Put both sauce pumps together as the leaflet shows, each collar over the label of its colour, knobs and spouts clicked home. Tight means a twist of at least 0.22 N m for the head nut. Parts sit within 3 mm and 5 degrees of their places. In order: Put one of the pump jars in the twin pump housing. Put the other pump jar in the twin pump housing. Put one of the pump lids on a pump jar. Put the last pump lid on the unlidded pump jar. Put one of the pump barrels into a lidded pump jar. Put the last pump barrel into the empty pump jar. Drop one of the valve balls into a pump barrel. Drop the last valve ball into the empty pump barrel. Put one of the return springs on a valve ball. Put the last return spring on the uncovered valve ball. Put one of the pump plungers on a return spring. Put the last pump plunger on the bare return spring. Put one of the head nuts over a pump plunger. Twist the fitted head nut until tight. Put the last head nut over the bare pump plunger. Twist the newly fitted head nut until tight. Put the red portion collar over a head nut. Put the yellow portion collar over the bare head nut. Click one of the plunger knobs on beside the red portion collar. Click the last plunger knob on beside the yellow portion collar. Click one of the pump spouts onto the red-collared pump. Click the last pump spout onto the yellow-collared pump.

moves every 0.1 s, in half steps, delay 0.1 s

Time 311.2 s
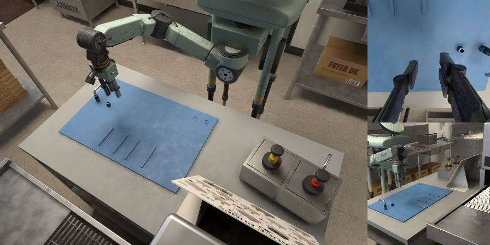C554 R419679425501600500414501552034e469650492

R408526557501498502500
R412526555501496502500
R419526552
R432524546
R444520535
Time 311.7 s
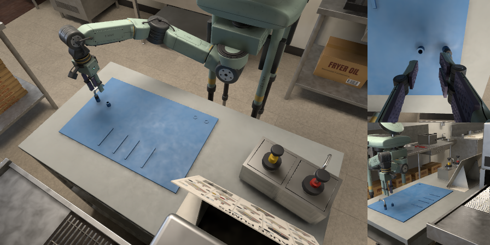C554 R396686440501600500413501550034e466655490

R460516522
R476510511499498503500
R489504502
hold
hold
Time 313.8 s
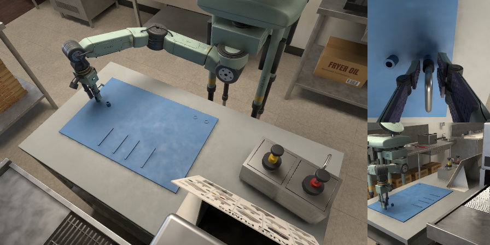C554 R389705445500600500413500550024e463664492

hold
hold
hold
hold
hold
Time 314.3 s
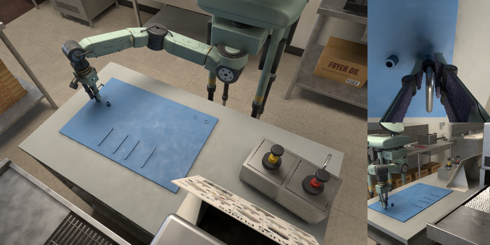C554 R389705445500600500413500550016e463664492

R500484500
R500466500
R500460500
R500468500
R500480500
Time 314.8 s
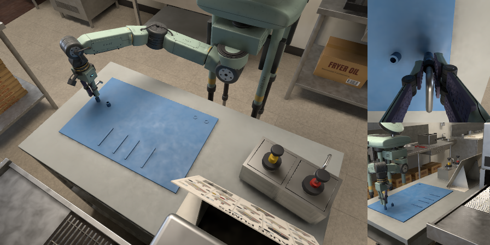C554 R389699445500600500413500550016e464662491

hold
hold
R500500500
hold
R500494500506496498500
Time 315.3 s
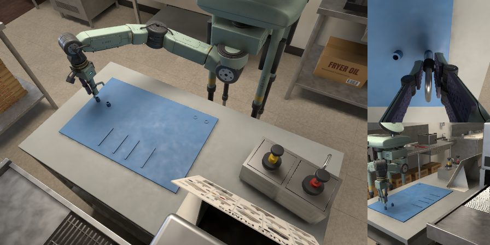C554 R389697445500600500413500550017e464660490

R500490500512490497500
R499490498514488495500
R499492498514490495500
R499496498515490497500
R499500496515488497500
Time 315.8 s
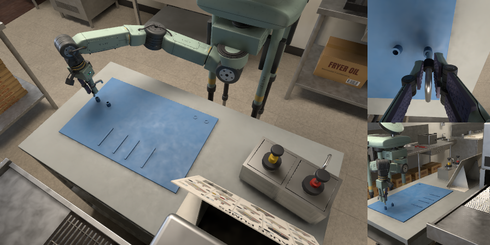C554 R389695445503600509410498543016e462658484

R498502494520484494500
R497502492522482490500
R497504492524480489500
R498508497524482489500
R499508498520484491500
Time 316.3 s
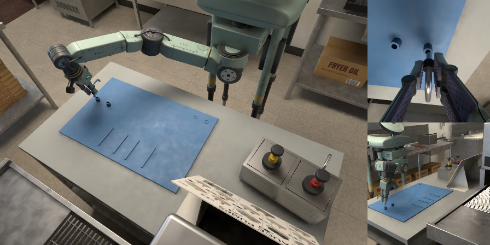C554 R389695443507596527404499529016e460657472

R500506500517488493500e500492468
R500502500511492495500
R500500500505494497500
hold
hold
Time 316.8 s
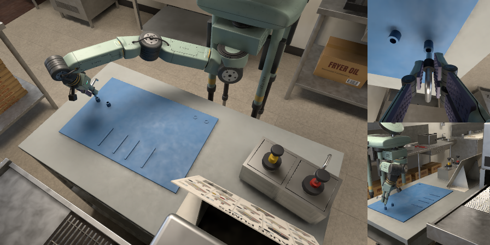C554 R388697443509591540402502519016e459656464

hold
R502508499502500499500
R502514499
R502512499
hold
